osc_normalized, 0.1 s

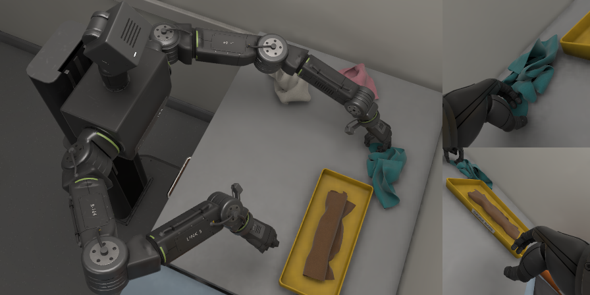R 533 -164 968, 0 0 -100, 100 9 0, 32, tips 12 17 105, 20 61 106, 5 62 105, -9 33 55, -18 33 50. L 742 293 863, 0 0 -100, -100 5 0, 22, tips 12 -22 105, 20 -57 105, 5 -57 105, -9 -34 56, -18 -33 50. Base. Camera 596 -536 2172, -20 42 -88, 91 41 -1

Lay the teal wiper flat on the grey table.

[0.000, 0.000, 0.000, 0.000, 0.000, 0.000, 0.19, 0.000, 0.000, 0.000, 0.000, 0.000, 0.000, 0.000, 0.000, 0.000, 0.000, 0.000, 0.000, 0.000, 0.000, 0.000, 0.005, -0.003, 0.000, 0.000, 0.000, 0.000, 0.65, 0.000, -0.008, 0.000, 0.000, 0.000, 0.000, 0.000, 0.008, 0.003, 0.000, 0.000, 0.000, 0.000, 0.000, 0.000, 0.000, 0.000, 0.000]
